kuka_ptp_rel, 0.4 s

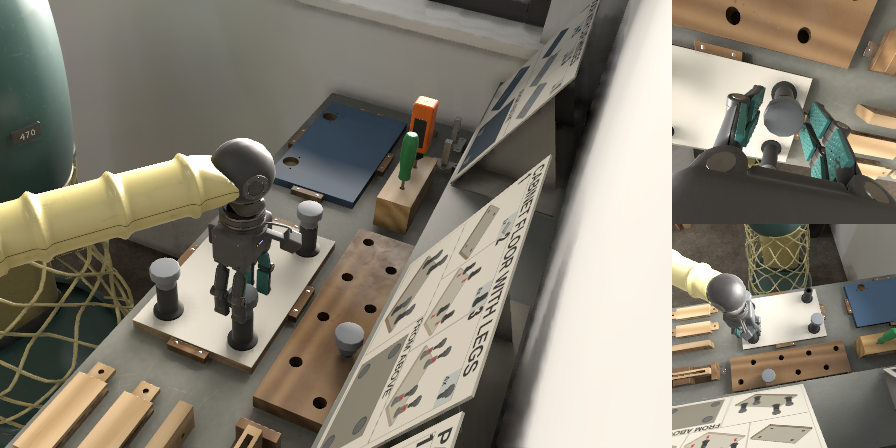R joints 98 28 88 97 97 91 -123, 749 -2 122, 0 0 -100, 20 -98 0, 57. Torso joints 548. Camera 1275 -552 894, -43 64 -63, 79 61 9

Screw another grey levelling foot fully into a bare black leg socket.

PTP_REL {A1 -1.02, A2 0.06, A3 1.16, A4 0.13, A5 -0.91, A6 0.74, A7 -34.84}
SET_torso({t1 1.3})
